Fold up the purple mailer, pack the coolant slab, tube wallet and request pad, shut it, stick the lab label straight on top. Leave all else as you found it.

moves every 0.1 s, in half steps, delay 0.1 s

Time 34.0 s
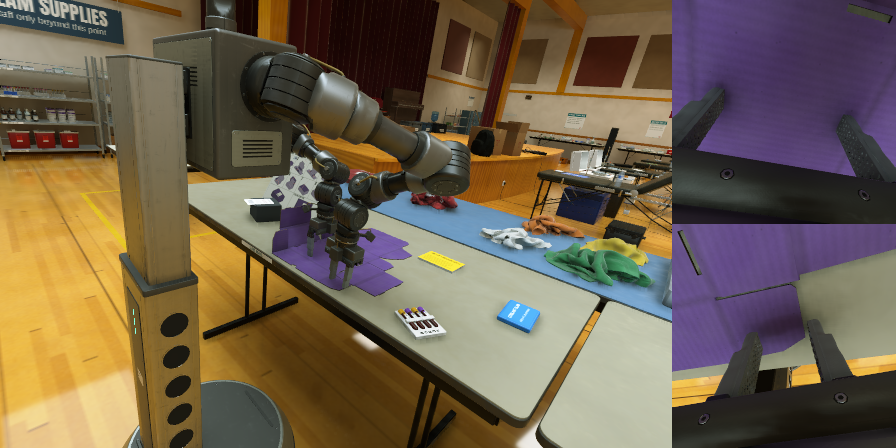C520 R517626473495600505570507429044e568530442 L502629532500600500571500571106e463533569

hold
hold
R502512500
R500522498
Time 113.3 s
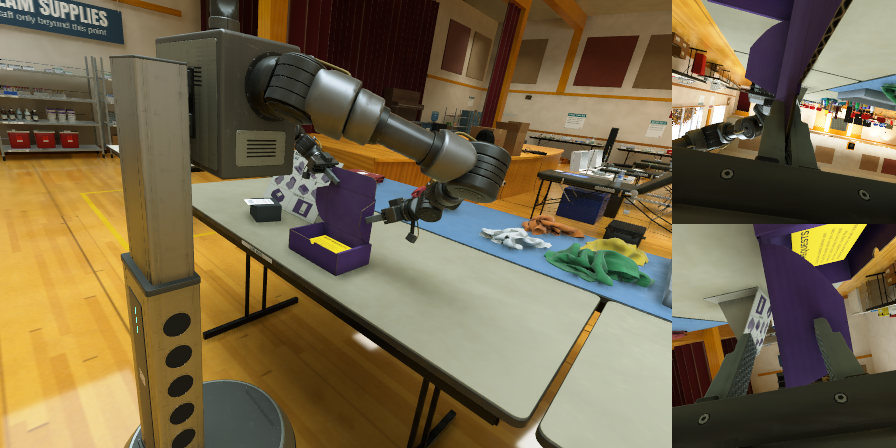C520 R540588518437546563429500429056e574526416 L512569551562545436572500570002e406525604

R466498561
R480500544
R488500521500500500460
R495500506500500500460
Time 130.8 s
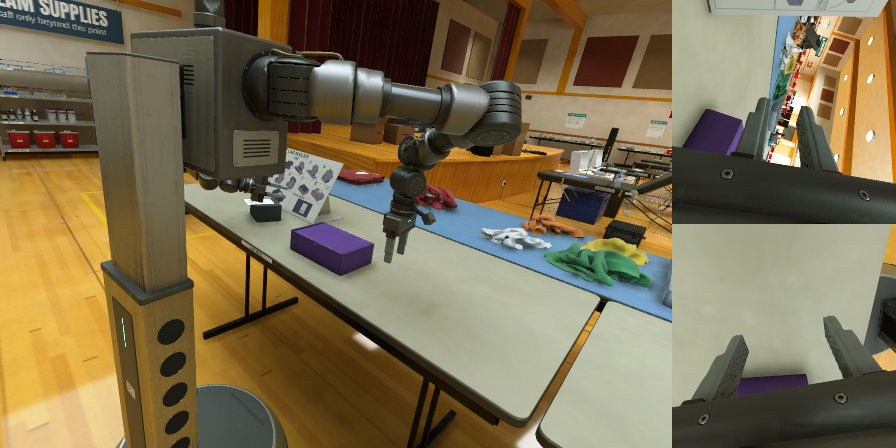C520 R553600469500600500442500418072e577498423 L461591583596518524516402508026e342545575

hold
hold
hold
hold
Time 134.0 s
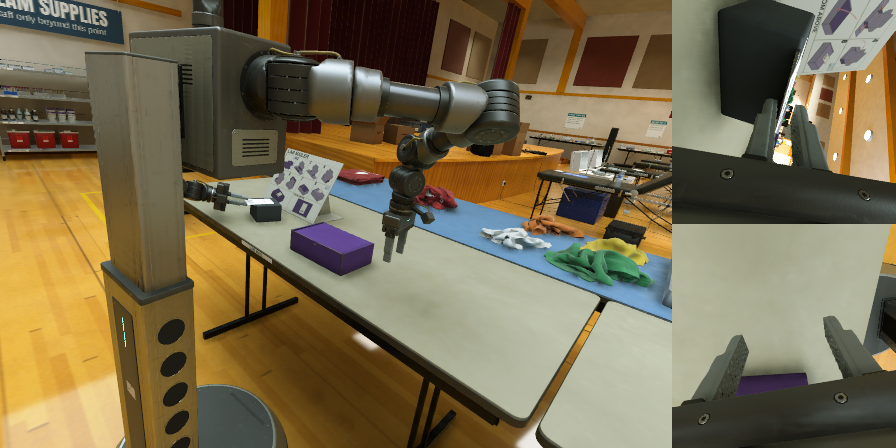C520 R552599469500600500443500418072e577498423 L418611603596517523515401508001e329542568

hold
hold
hold
hold
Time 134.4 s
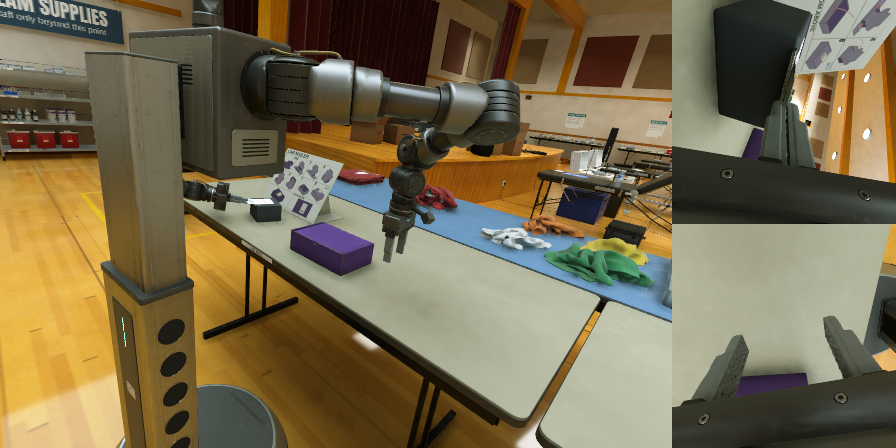C520 R552599469500600500443500418072e577498423 L418610603596516523514401507000e329542568

R490500545500460496460 L500490500
R479498590501422492460 L500474500
R475498612501406490460 L502456502
R473498610501404488460e475492616 L504440502
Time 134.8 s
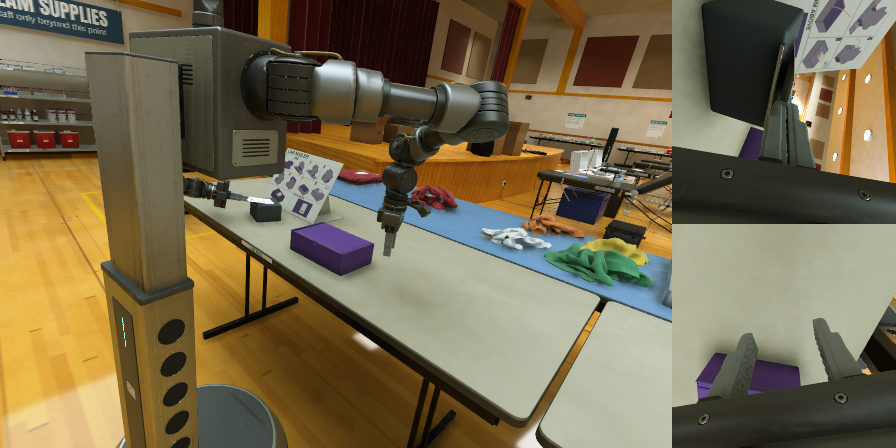C520 R550599481503600501476502403047e576498434 L418606603596516523515401508000e328539569

R474498604501406488461e470490608 L511428489500498500500
R476496604503406490500e467490595 L525428470
R478498604503406490500e464492585 L559456455500494500500
R478498598503412490500e462490577 L594488445500492500500
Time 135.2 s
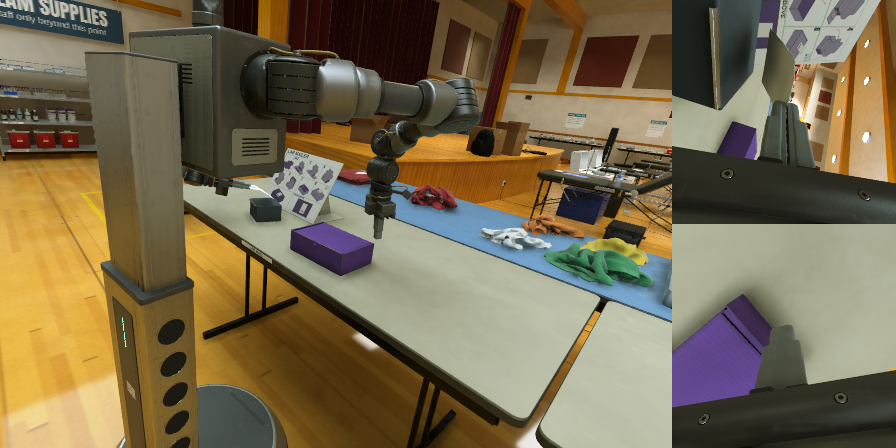C520 R544599507509599508554501416000e567495462 L425592598595517526515402508000e323529570

R486498563501446494500e475494546 L612502442500490500500
R496500522500482498500 L612506442500490500500
L615504437500490500500e572578503
L613502435500490500500e583580498
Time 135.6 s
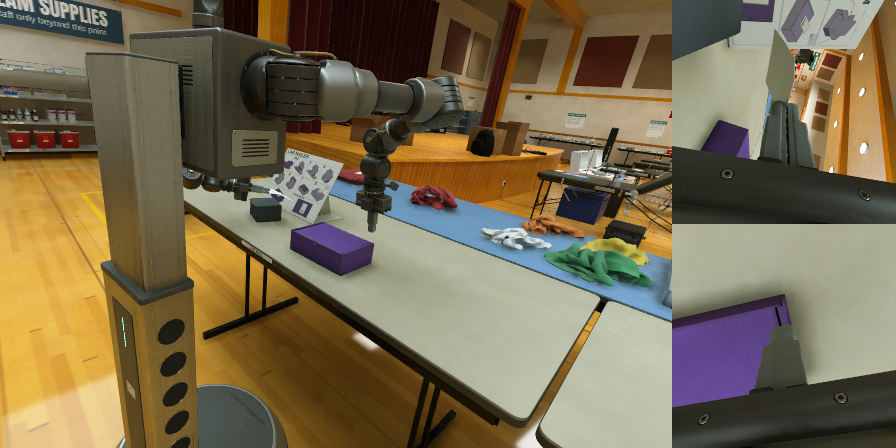C520 R542598516510599510573499431000e564495468 L446593587593517532515402509000e332540571

L607502434500490500500e586584486
L599506429500490500500e589588470
L592506418500490500500e591592454
L583504410500490500500e590592440
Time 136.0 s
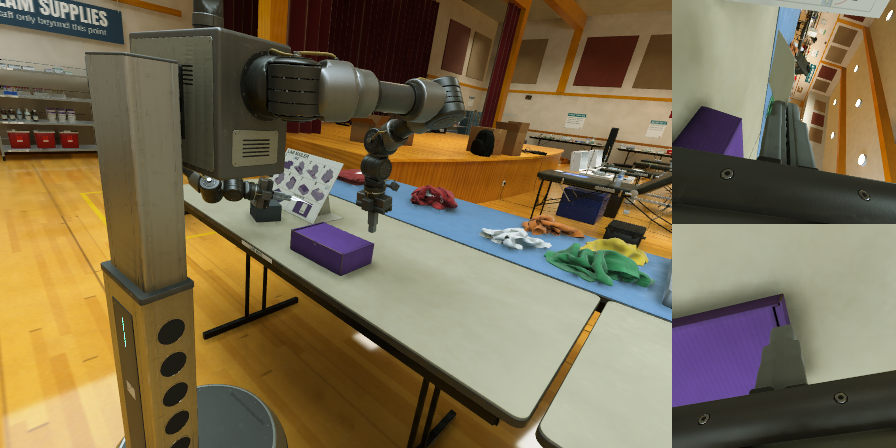C520 R542598515510599510573500431000e564495467 L471594569590517540514401510000e355563566

L576502401500490500500e590590422
L573504392500488500500e592586404
L569504392500488500500e593578392
R500500500 L566506396500490500500e591566386
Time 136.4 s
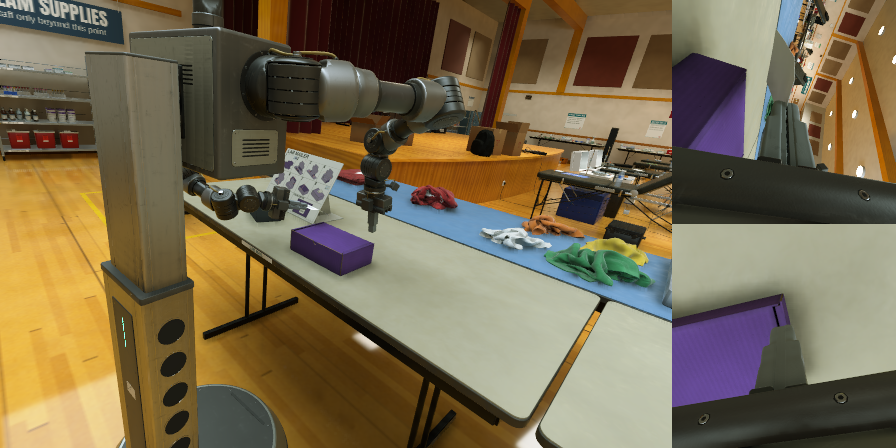C520 R542598515510599510573500431000e564495467 L487594547587517547513402511000e375581547

L568504394500490500500e592552378
L569504392500490500500e584542359
L569504392500488500500e577528351
L562504401500490500500e568514360
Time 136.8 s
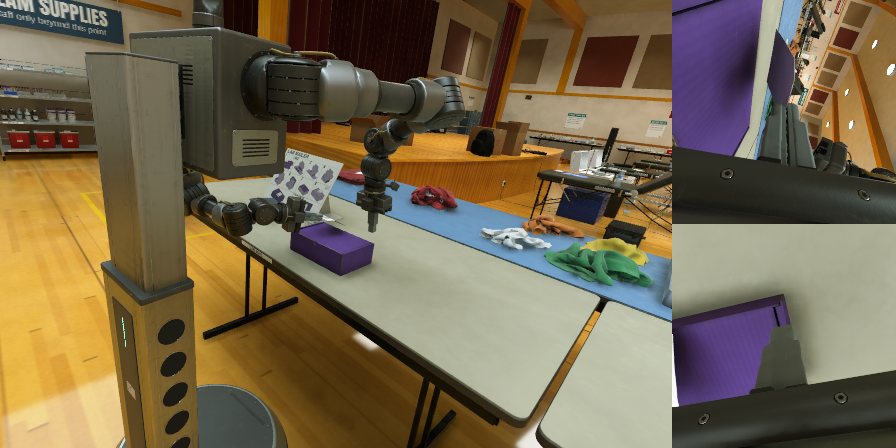C520 R542598515510599510573500431000e564495467 L500595527583517552512402512000e389589526

L540500438500494500500e541502409
hold
L498500502
hold
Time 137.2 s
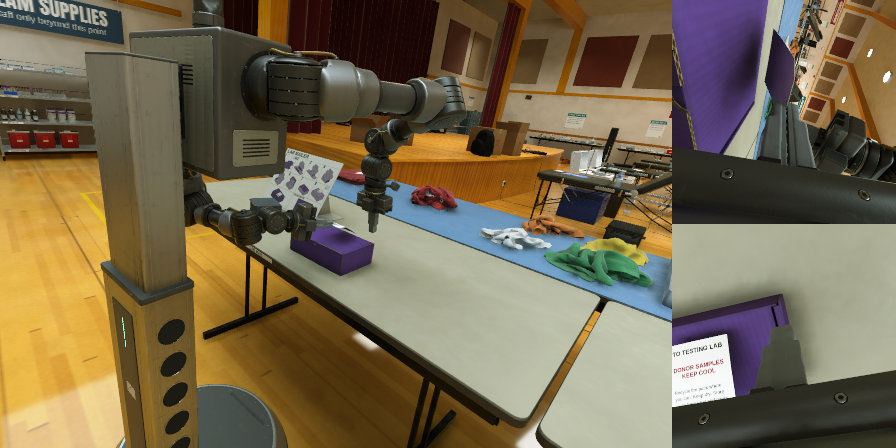C520 R542598515510599510573500431000e564495467 L507596516581517556512401513000e398590506

hold
hold
hold
R500500498
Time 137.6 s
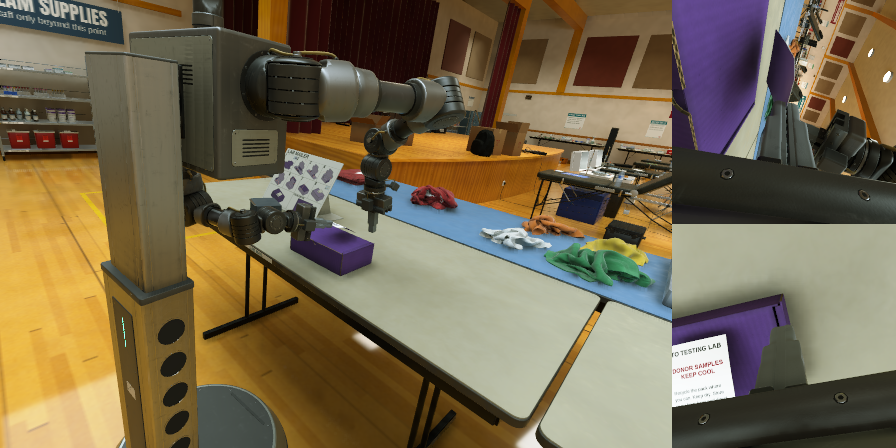C520 R542598515510599510573500431000e564495467 L507596516581517556512402513000e398590506

R500500500
hold
hold
hold
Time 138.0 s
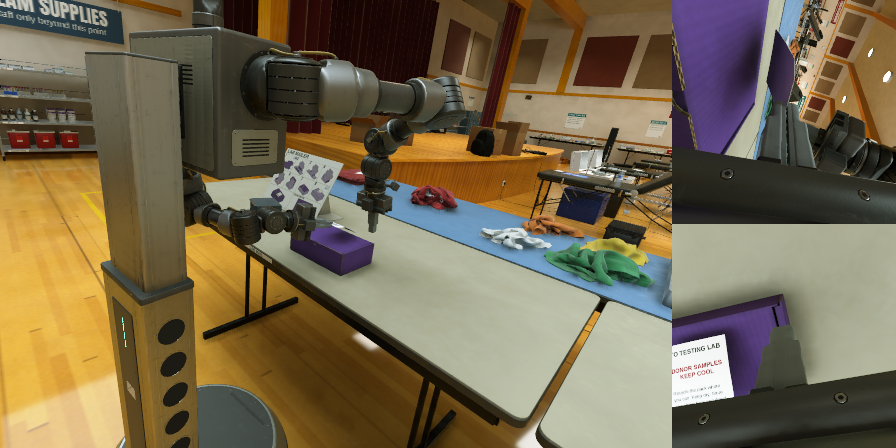C520 R542598515510599510573500431000e564495467 L507596516581517556512402513000e398590506

R471502525 L498512496
R442504555 L495524491
R429504566 L494526495
R427502565 L496522500
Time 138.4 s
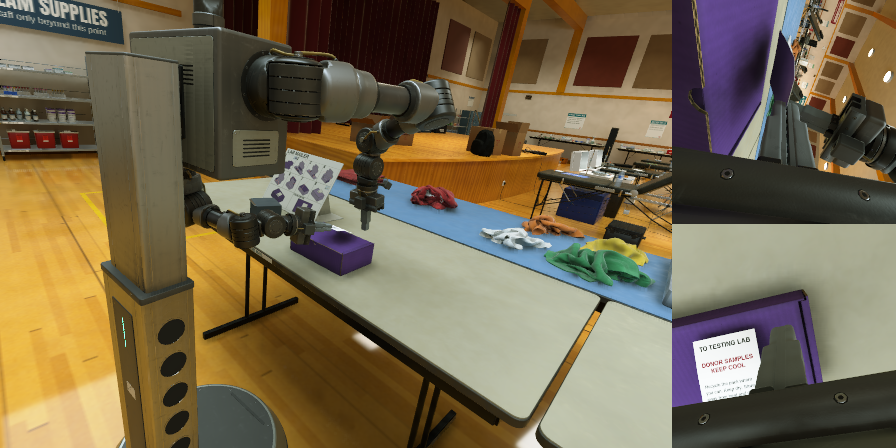C520 R535599522510599510573500431000e560496474 L507599515581517556512402513000e397590505

R430502564 L498522498
R434506560 L498520496
R442512555e442512555 L498520496
R454518544e452512542 L498520498
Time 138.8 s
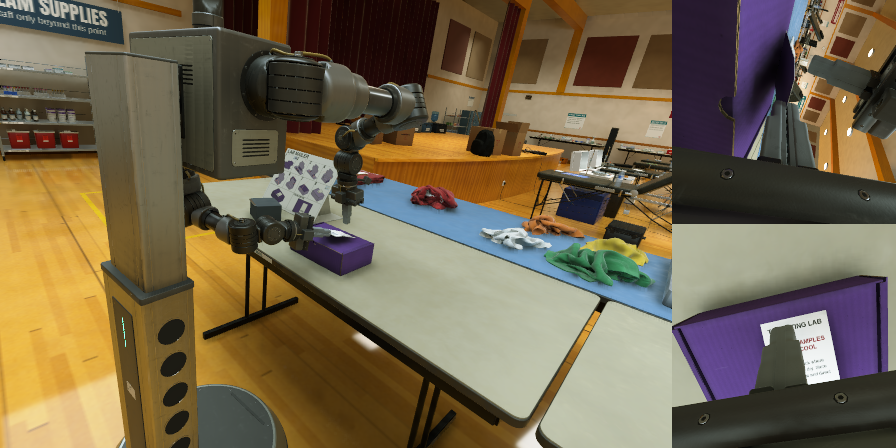C520 R519601537510599510572500431000e545500491 L506604515581517556512401513000e396591504

R476534522 L498514500
R498546502
R507542495
R504530496
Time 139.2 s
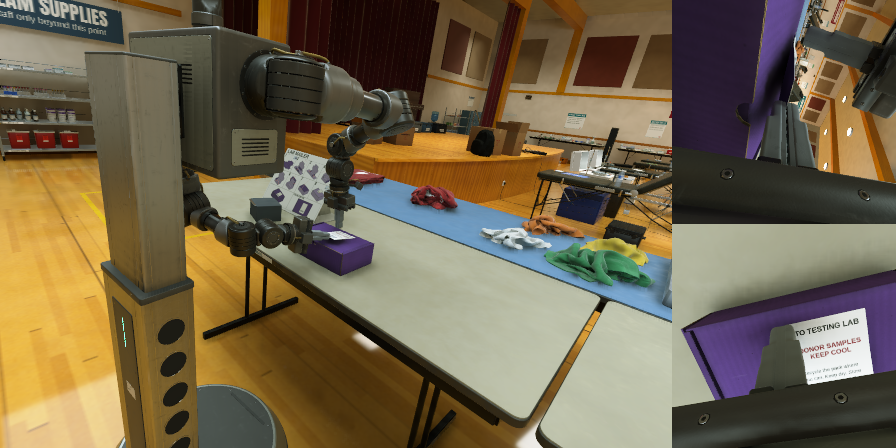C520 R516609540510599510572500431000e541506494 L506606515581517556512402513000e396590504

R500514500
hold
R498506500
hold
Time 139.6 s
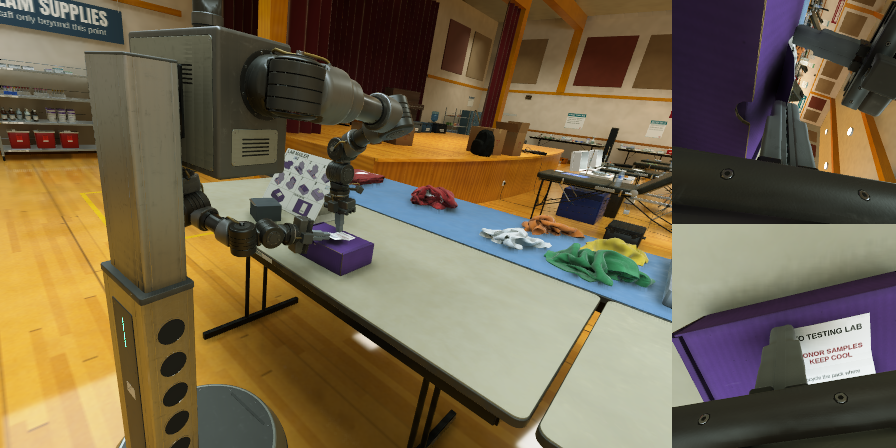C520 R516610539510599510572500431000e541507494 L506606515582517555512402513000e396590504

L500500500500498500516
hold
L498498500
L498500500500500500500
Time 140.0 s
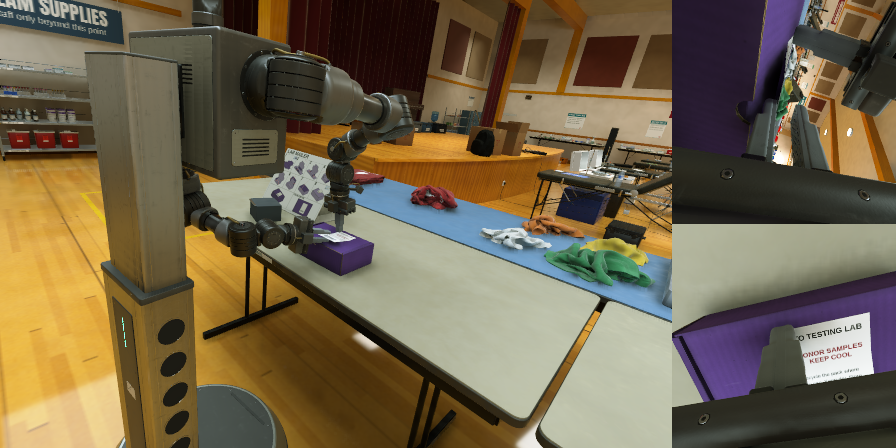C520 R516610539510599510573500431000e541507494 L506606515581517556512401513016e396590504

hold
L496500498
L495498493
L485498485
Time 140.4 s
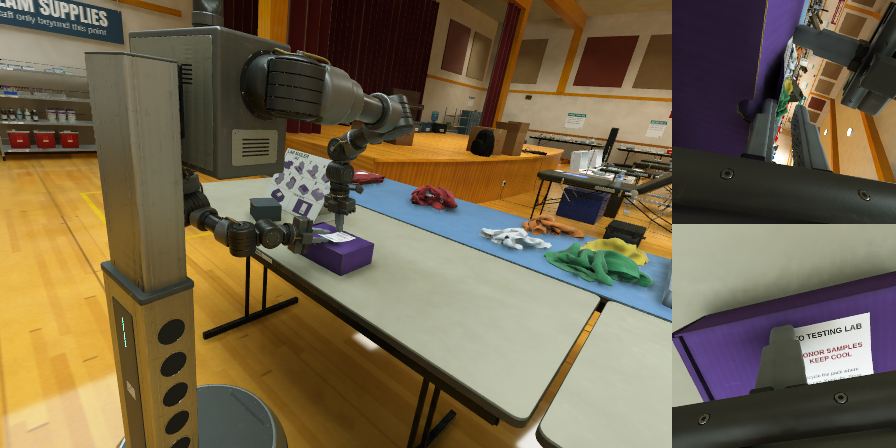C520 R516610539510599510573500431000e541507494 L505606514581517556512402513016e396591504

L477498472
L470506457504500502500
L469518449505502507500e471504449
L481532466
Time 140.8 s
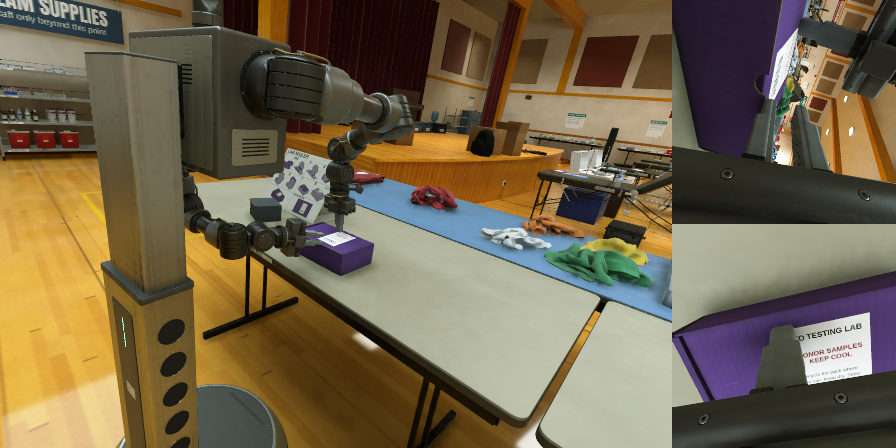C520 R516610539510599510573500431000e541507494 L499607506581517556514402510016e391591496

L493544487500500502500
L505532507
R498506498 L511516511
R490506477
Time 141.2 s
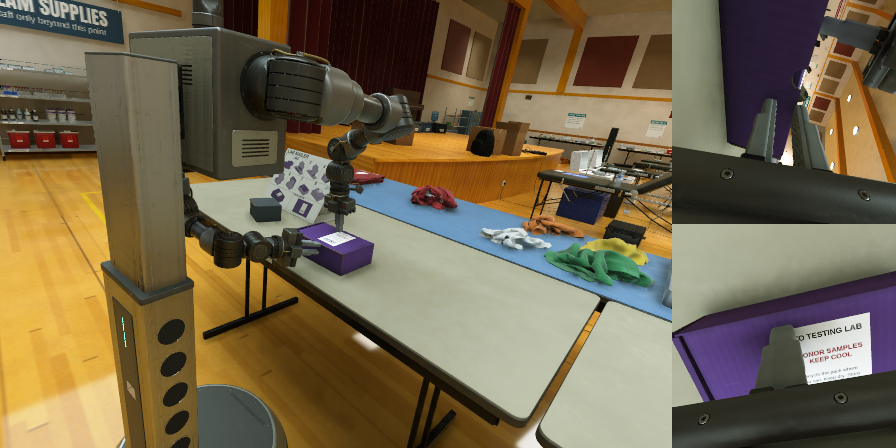C520 R516610539510599510572500431000e541507494 L499614505581518556515402510016e391591494

R480508454
R476508439 L500500500
R474508433
R474508433
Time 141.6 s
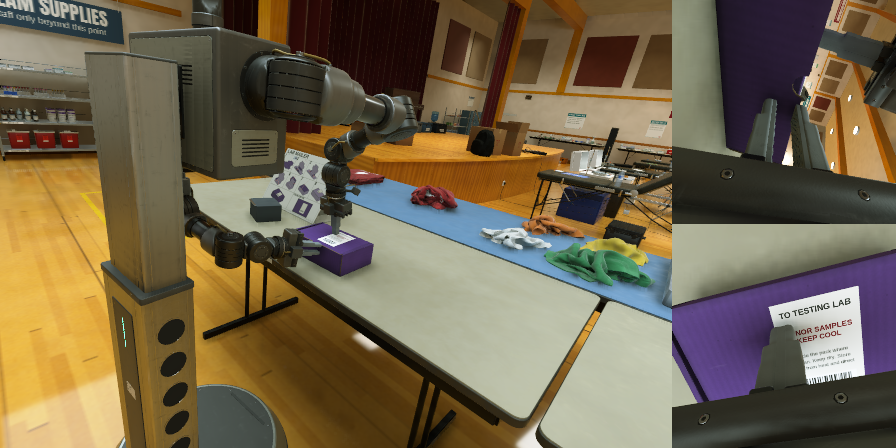C520 R511610529510599511572500431000e545508491 L499614505581518556515402510016e391591494

R476508437e511502491
R478508438
R479504442498500502540
R495492469
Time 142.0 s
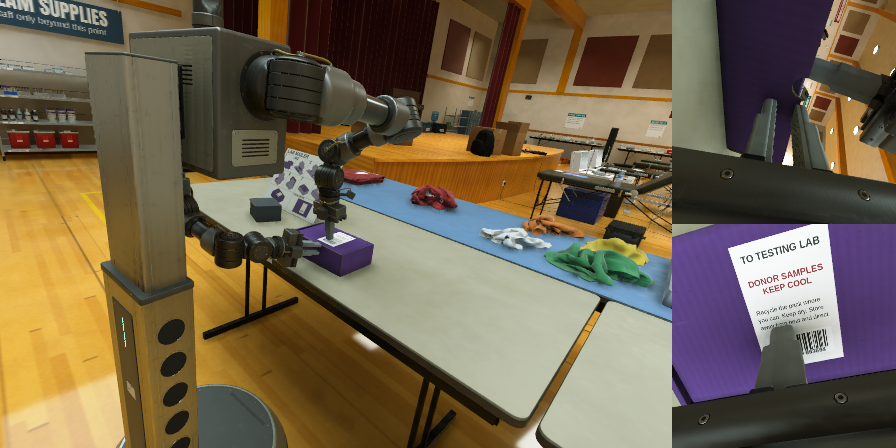C520 R506611517510599512572501431000e547508489 L499614505581518556515402510016e391591494

R517478508
R546478549
R564490570
R569500575
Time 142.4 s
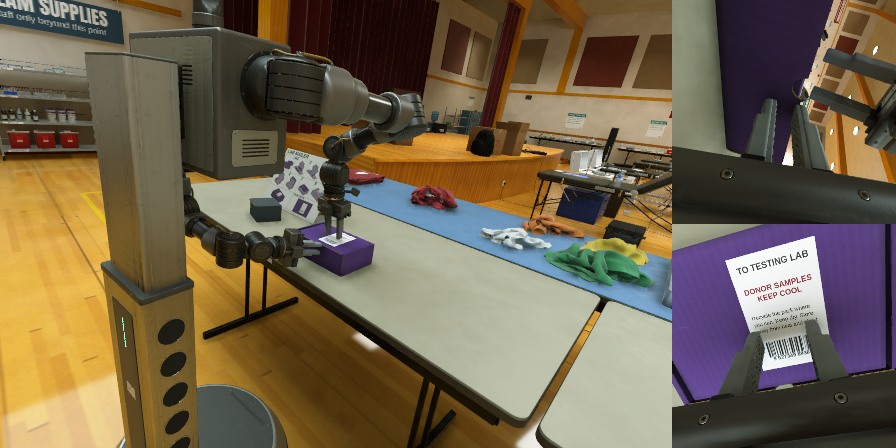C520 R515607524509599510572500431040e549505487 L500614505581518556515402510016e391591494

R562506566e493496507
R540514540e491502509
R513518515e493512505
R485516485
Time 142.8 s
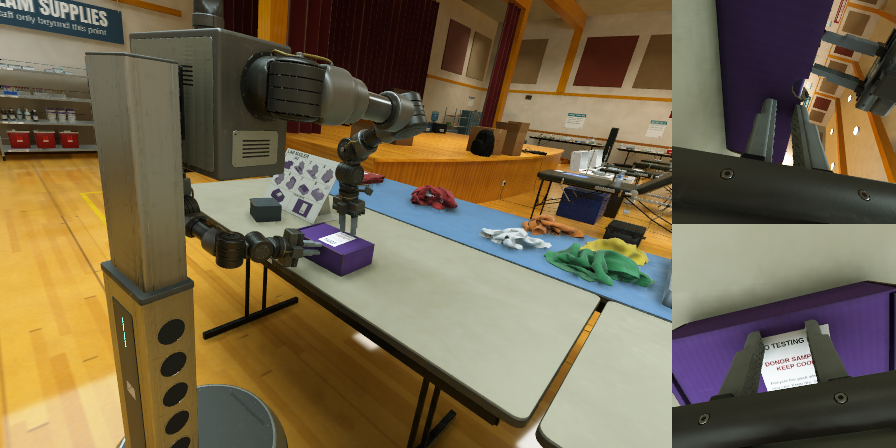C520 R524610533509599510572500431040e548505488 L500614505581518556515402510016e391591494

R467508465
R456508454
R452508451
R454508451
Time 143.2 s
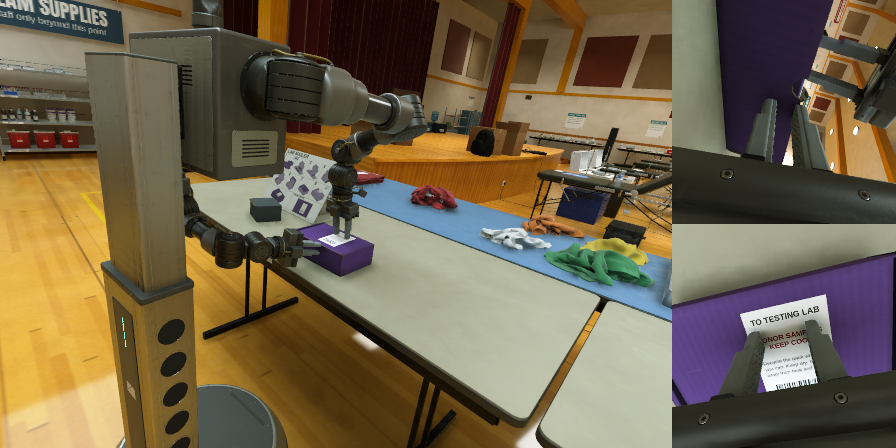C520 R516610526510599511573500431040e548507487 L499614505581518556515402510016e391591494

R454508451498500502500
R456508454
R456508454
R473506469
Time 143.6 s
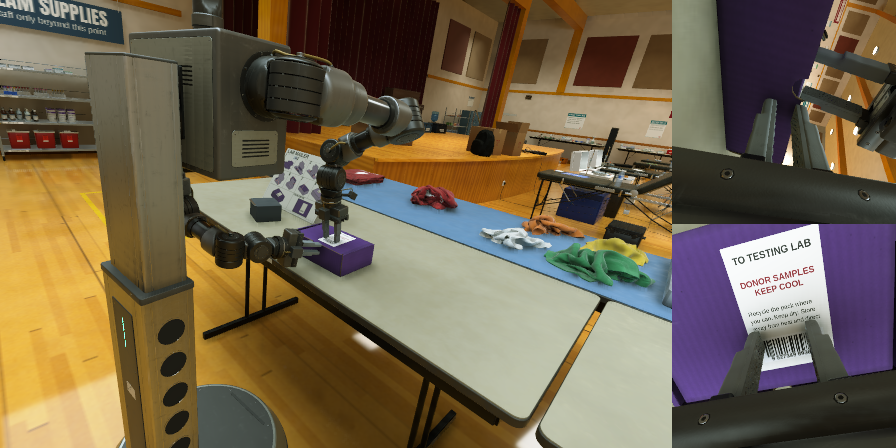C520 R508611517510599511573500431040e548508488 L499614505581518556515402510016e391591494

hold
hold
hold
R507464495 L472474497500500500514
R519424486498500502500e526430484 L440448496
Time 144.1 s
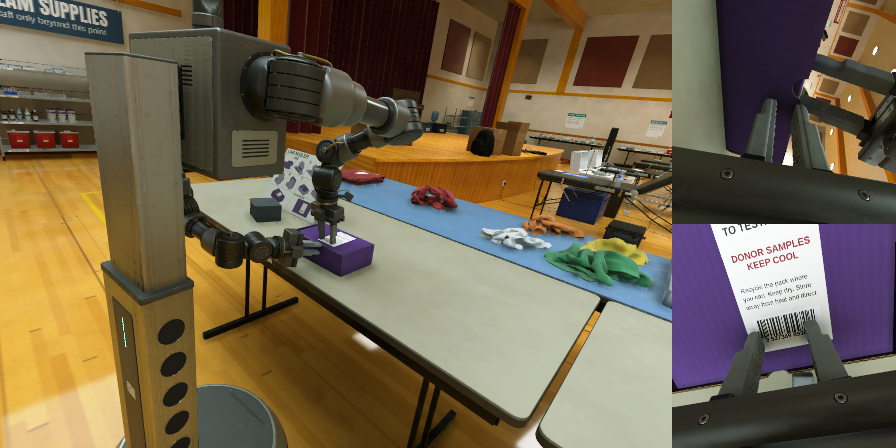C520 R506610514510599510573500431040e547507488 L499613505581518556515402510016e389592495

R547418470496500504500e549424454 L422440513e422500517
R569438452493500507500e568442422 L422440537e413500524
R584450444491500509500e571452406 L423440549
R590452442491500509500e566452398 L424438555
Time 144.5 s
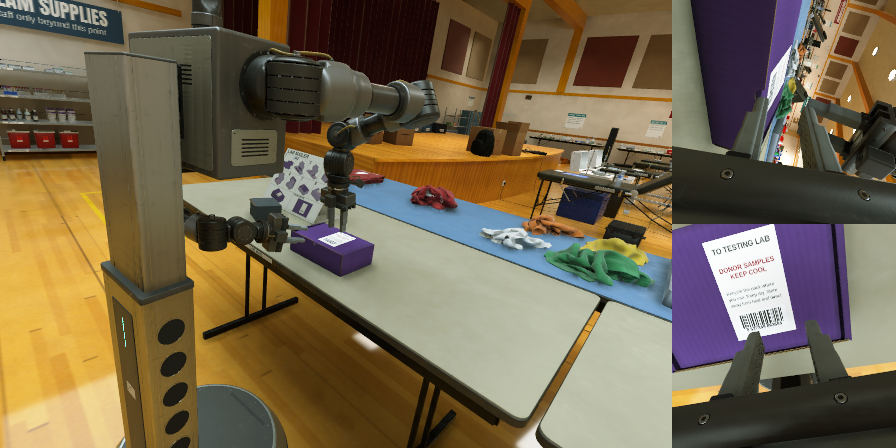C520 R514596508507599508573500431040e556496479 L485602508581518556515402511030e376592498

R586454442491500509500 L427440553
R577454447491500507500 L427444549e422484521
R547470466 L451462531e444488501
Le478496496
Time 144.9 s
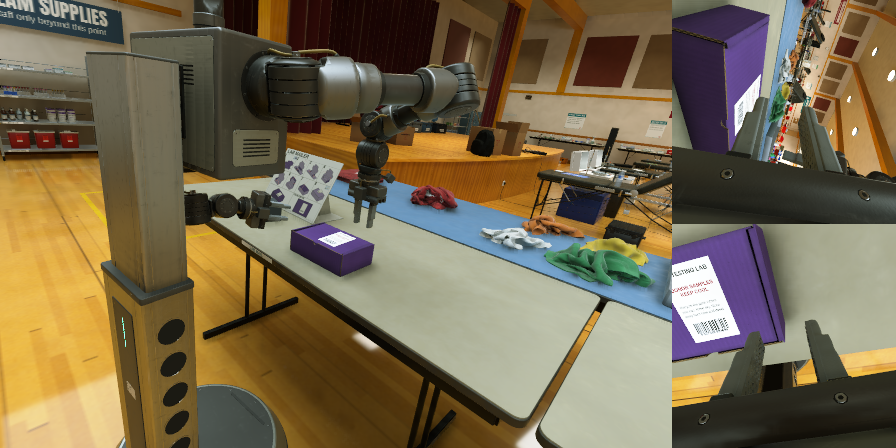C520 R534585495500600501573501431040e570485455 L468588521581519556515402511030e357589506

R502500500 L498498504
hold
hold
hold
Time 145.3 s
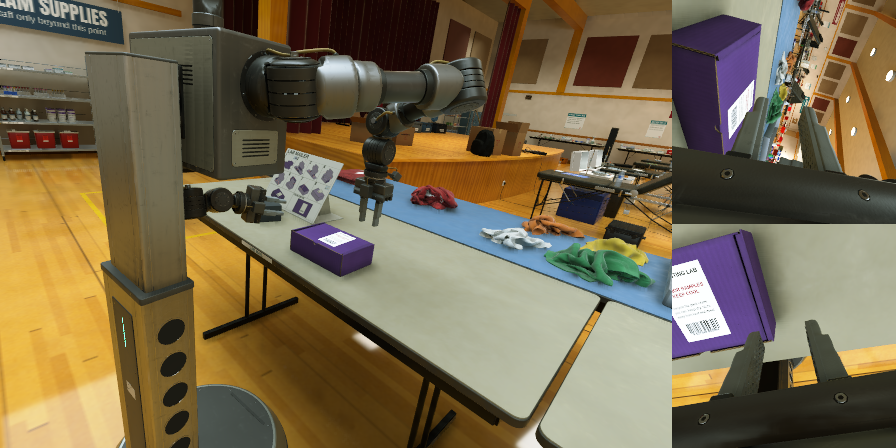C520 R535585495500600501573500432040e570485455 L467587521581518556515402510030e356589505

R498500500
L498500498
L498500500
R500500502
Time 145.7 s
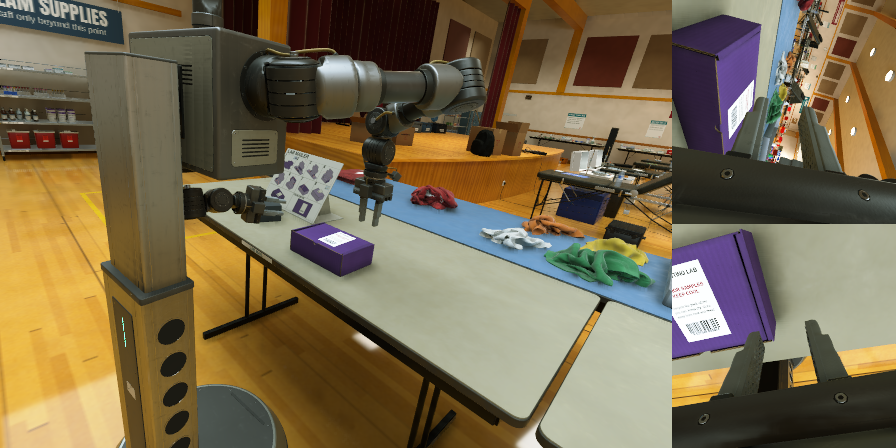C520 R535585495500600501573500431040e570485455 L467587521581518556515402510030e356589505

hold
hold
hold
hold
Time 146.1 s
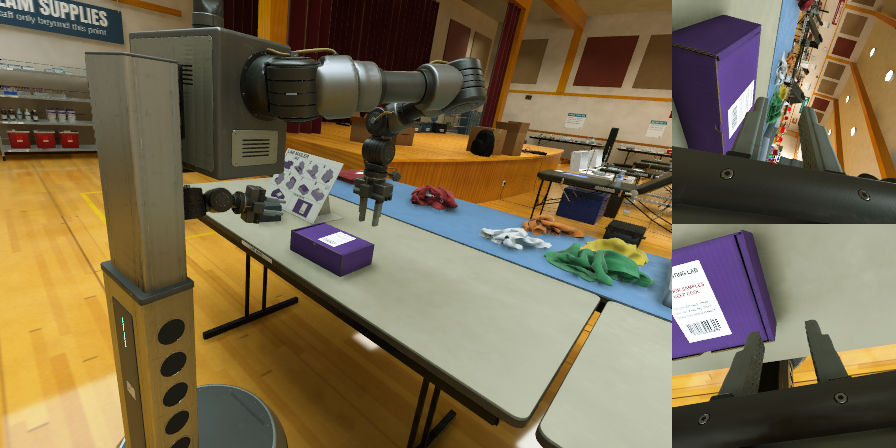C520 R535585495500600501573500431040e570485455 L467587521581518556515402510030e356589505

hold
hold
hold
hold
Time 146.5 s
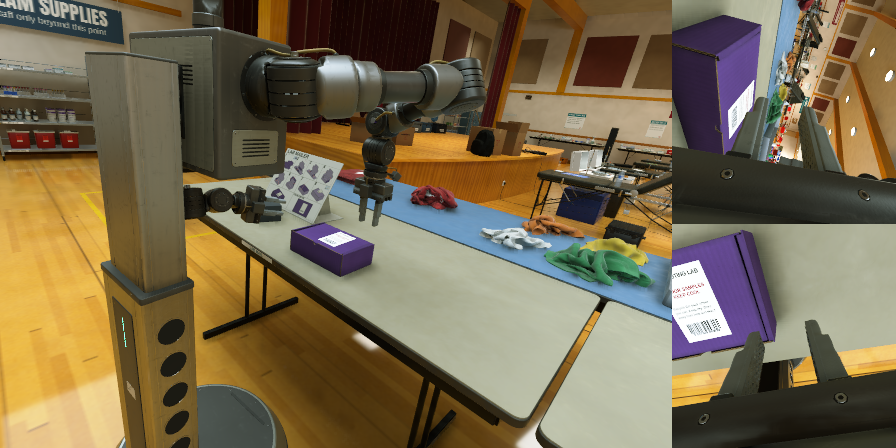C520 R535585495500600501573500431040e570485455 L467587521581518556515402510030e356589505

hold
hold
hold
hold
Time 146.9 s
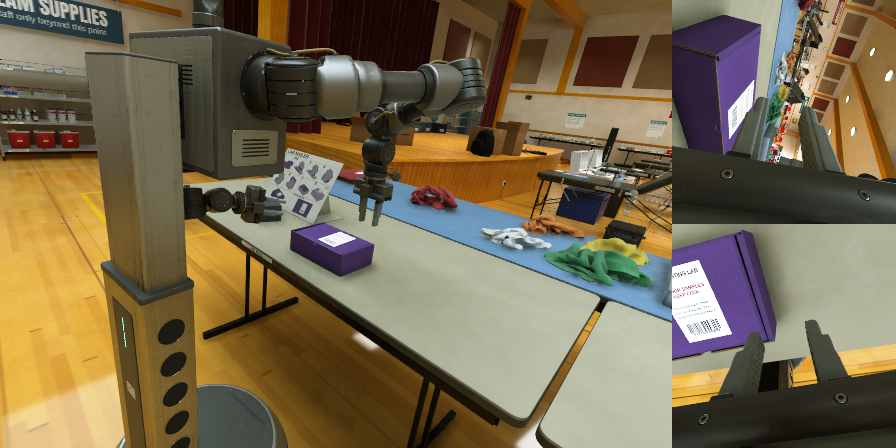C520 R535585495500600501573500431040e570485455 L467587521581518556515402510030e356589505

done
